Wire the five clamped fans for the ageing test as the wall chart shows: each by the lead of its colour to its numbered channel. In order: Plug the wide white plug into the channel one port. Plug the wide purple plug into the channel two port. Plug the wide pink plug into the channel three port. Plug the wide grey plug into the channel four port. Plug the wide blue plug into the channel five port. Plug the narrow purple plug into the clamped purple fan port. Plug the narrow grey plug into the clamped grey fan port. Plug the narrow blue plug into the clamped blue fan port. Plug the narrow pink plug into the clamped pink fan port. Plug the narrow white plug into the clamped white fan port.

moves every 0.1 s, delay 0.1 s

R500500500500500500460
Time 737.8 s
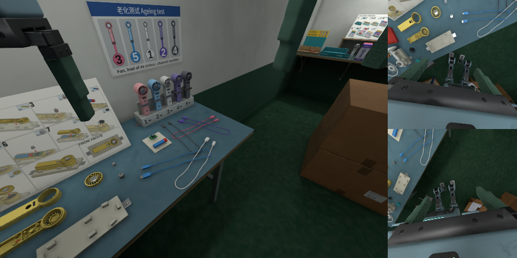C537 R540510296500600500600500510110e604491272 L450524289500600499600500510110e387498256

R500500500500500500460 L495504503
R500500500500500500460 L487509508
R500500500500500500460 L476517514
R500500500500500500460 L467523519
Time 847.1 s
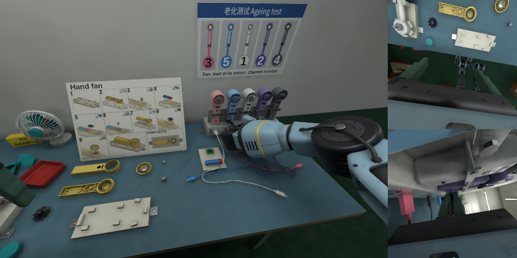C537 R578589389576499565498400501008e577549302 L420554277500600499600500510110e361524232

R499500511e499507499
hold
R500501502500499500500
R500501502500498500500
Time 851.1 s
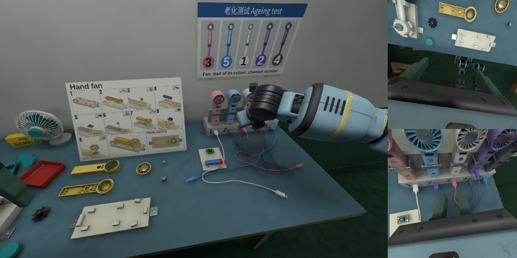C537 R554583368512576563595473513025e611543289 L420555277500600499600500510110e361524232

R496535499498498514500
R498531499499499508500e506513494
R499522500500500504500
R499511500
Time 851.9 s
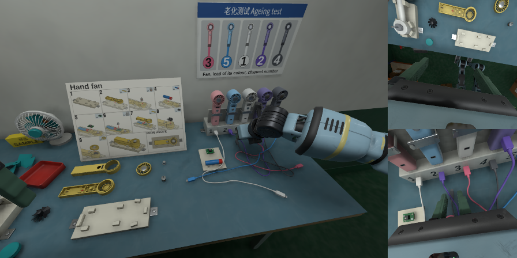C537 R551600367492579561599498516025e615552285 L420555277500600499600500510110e361524232

R487510497500512500500
R492513498500508500500
R497515499500504500500
R500514499
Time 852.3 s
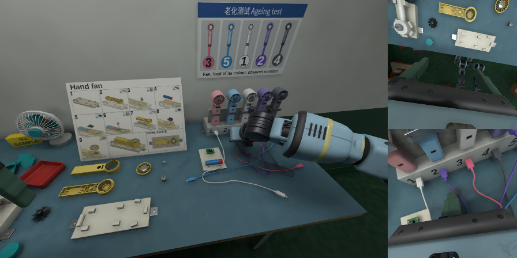C537 R546604366501579562600499501000e610555288 L420555277500600499600500510110e361524232

R500508500
R500502500
hold
hold
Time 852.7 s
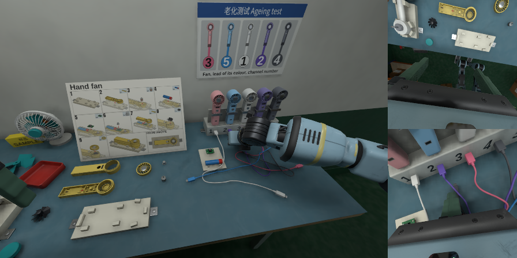C537 R546607366501579562600499500000e609557288 L420555277500600499600500510110e361524232

R500500500500500500524
hold
hold
hold
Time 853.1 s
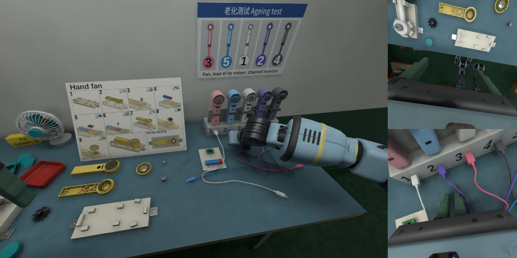C537 R546607366501579562600499500019e609557288 L420555277500600499600500510110e361524232

R501500501
R503500504
R506500507
R507501508
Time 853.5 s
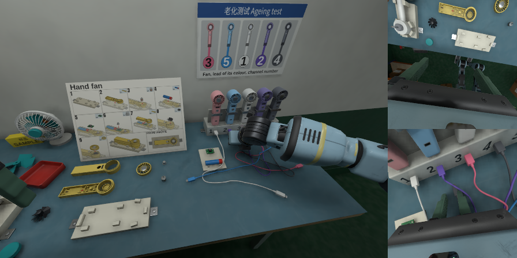C537 R547607367501579562600499500024e609557288 L420555277500600499600500510110e361524232

R507502507
R505506505e499499501
R502508502
R500506500
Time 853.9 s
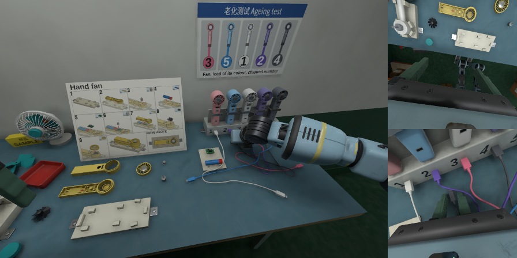C537 R549609369501579562600499500024e610556288 L420555277500600499600500510110e361524232

hold
hold
R500502500499500500476
hold
hold
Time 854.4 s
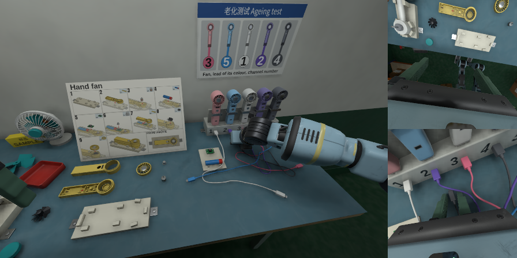C537 R549610369501579562600499500017e609557288 L420555277500600499600500510110e361524232

hold
R499501498
R495498490
R492492482
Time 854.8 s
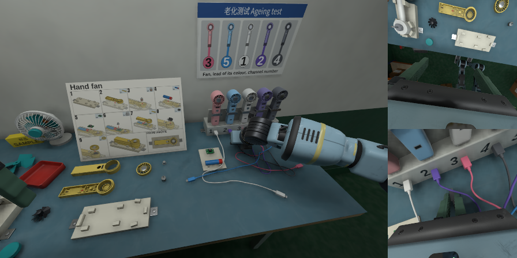C537 R549610369501579562600499500011e609557288 L420555277500600499600500510110e361524232

R493474485
R497456493
R503447500500499500500e505474500
R511449503501498500500e508475497
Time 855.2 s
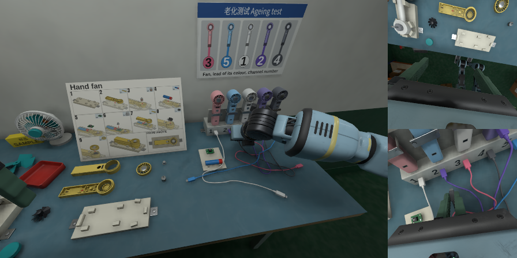C537 R547596364501579561600499500011e611553288 L420555277500600499600500510110e361524232

R528461508501497500500e517482489
R543477512501496500500e525490481
R552489514502496500500e526496478
R554495515502497500500e525499476
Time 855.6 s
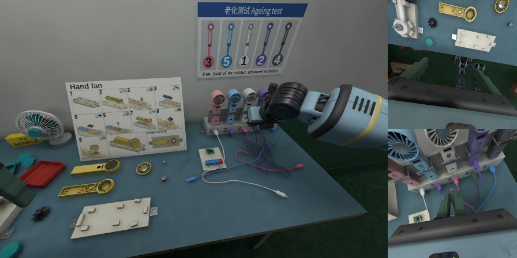C537 R561582367498578563600499505011e618545283 L420554277500600499600500510110e361524232

R554499515502497500500e521501478
R554499515502496500500e517499482
R553502516501496500500
R549505517501496500500
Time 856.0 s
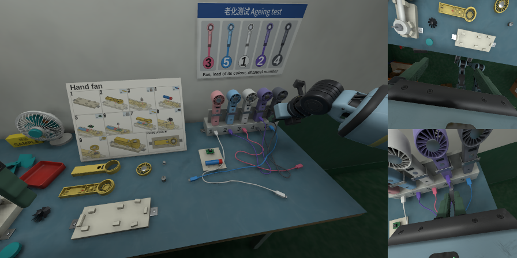C537 R584582374495577564599498510011e627545274 L420555277500600499600500510110e361524232

R533514519501497500500
R516522521501498500500
R503518520
R499510517
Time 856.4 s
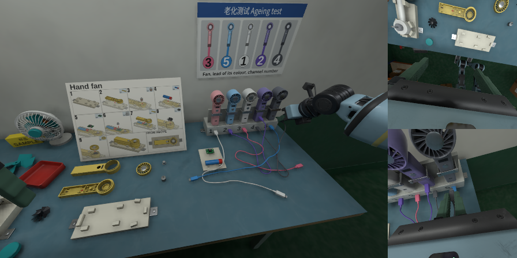C537 R596588382491576564599499515011e628547273 L420555277500600499600500510110e361524232

R498503510
hold
hold
hold
hold
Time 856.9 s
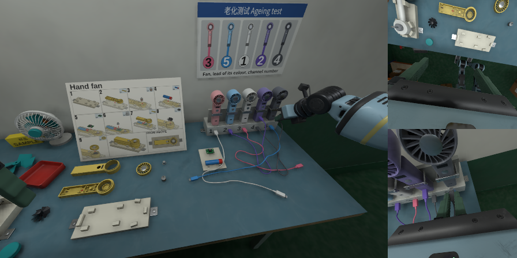C537 R595590386492576564599499514011e625548277 L420555277500600499600500510110e361524232

hold
R500500501
R500501503499500500500
R500502505498500500500
R500502505498500499500
R499501505
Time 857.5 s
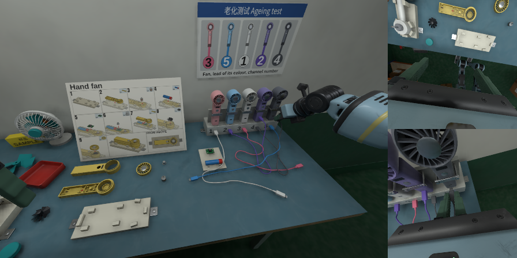C537 R595590387492577563599499514011e623549278 L420555277500600499600500510110e361524232

R499501505
R500500506
R499500506
R499501506
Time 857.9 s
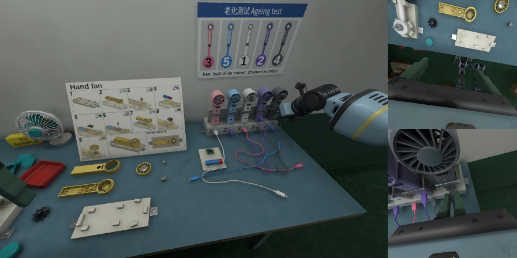C537 R595590389492578562599498514011e621549280 L420555277500600499600500510110e361524232

R499501507
R499501509
R499501510
R499501510
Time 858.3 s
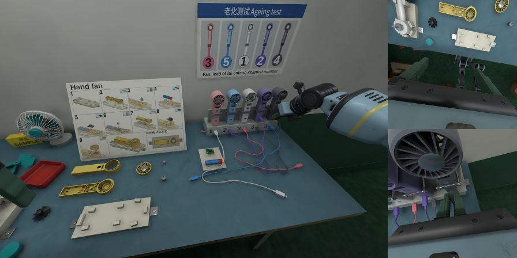C537 R595590391492578562599498515011e619549282 L420555277500600499600500510110e361524232

R500501501500500500500
R500501501501500500500
R500501501
hold
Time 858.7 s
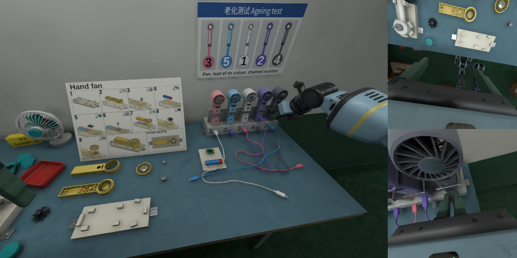C537 R595590391492578562599498515011e619549282 L420555277500600499600500510110e361524232

hold
hold
R500500500
hold
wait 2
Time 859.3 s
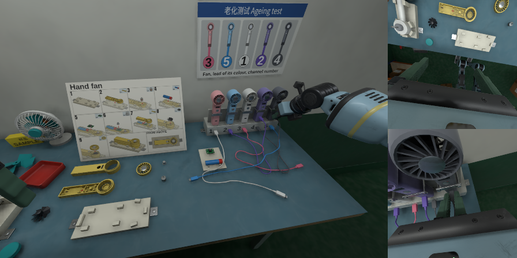C537 R595590391492578562599498515011e619549282 L420555277500600499600500510110e361524232

R500500500500500500514
hold
hold
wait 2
R500495496500499500500
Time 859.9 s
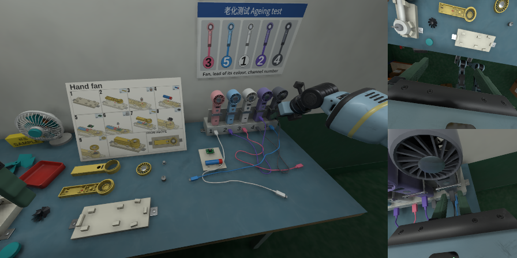C537 R595590391492578562599498515025e619549282 L420555277500600499600500510110e361524232

R500487489501498500500
R496479480501494500500
R489474471500489500500
R475479468499484500500
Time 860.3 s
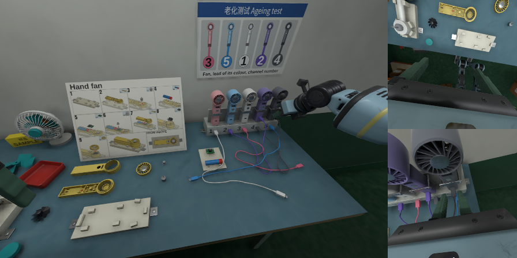C537 R594585386490578562598498519025e623547278 L420555277500600499600500510110e361524232

R462489468499479500500
R454498469499477500500
R452502470499477500500e502500498
R450503471499476500500e500498500
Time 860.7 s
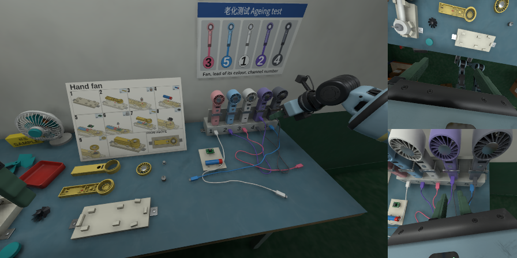C537 R580579373473578556589498545025e628546272 L420555277500600499600500510110e361524232

R450502471499476500500
R450503471499476500500
R451503471499477500500
R453503471499477500500
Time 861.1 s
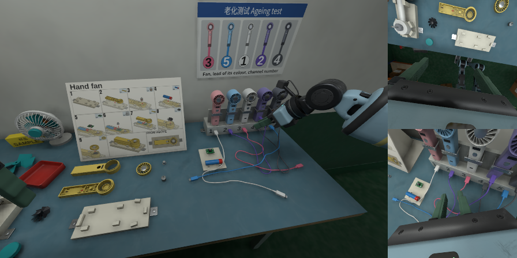C537 R559581360456579543568499573025e627547274 L420555277500600499600500510110e361524232

R452503470499477500500
R452503470500477500500e486503514
R453502470500477500500e484503515
R454502470499477500500e481503517
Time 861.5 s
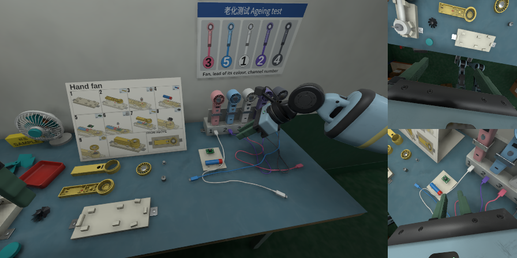C537 R538582347444579525540499592025e622549279 L420555277500600499600500510110e361524232

R454502470499477500500e477504519
R454503470499477500500e475504519
R454504470500477500500e471505520
R459512473500478500500e471509518
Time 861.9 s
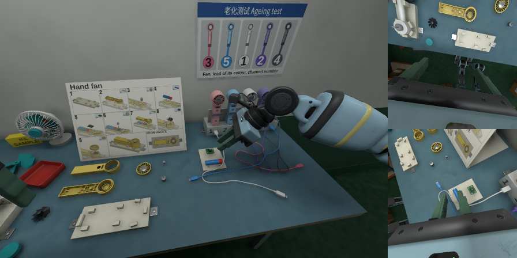C537 R518583334440580504506500600025e613550287 L420555277500600499600500510110e361524232

R466523476500479500500e474513514
R479531484499483500500
R491533492499489500500
R498529498500494500500
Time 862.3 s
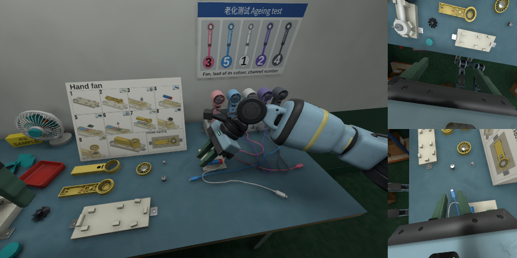C537 R504591324442580485476501597025e602555293 L420555277500600499600500510110e361524232

R500522499501496500500
R500512500
R500505500500499500500
hold
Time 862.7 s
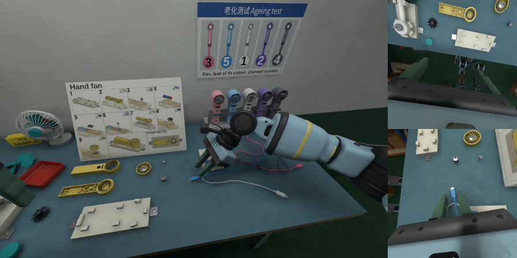C537 R503601323443580481469500595025e600560292 L420555277500600499600500510110e361524232

hold
R497506498
R494512497
R494516497
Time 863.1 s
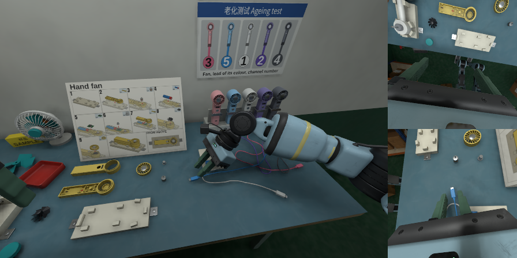C537 R503602323443580481469500595025e600561293 L420555277500600499600500510110e361524232

R496517498
R498515499e499504499
R500511500
R500505500
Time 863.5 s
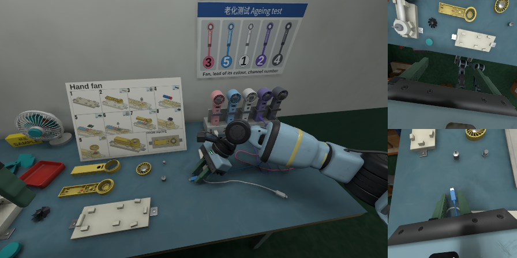C537 R501609322443580481469501595025e599564292 L420555277500600499600500510110e361524232

hold
hold
R500502500500500500475
hold
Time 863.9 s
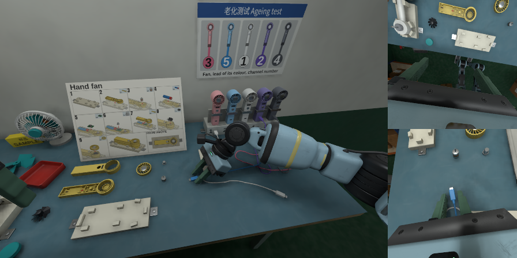C537 R501610322443580481469500595025e599564292 L420555277500600499600500510110e361524232

R500502500
hold
R500496500500501499500
R499487500500503499500
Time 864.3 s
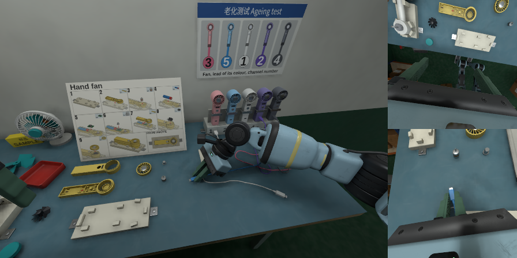C537 R501610322443580481469500595011e599564292 L420555277500600499600500510110e361524232

R499472501500504500500
R499460501500505501500
R501454503500508500500e507476502
R505453508500513500500e510473500
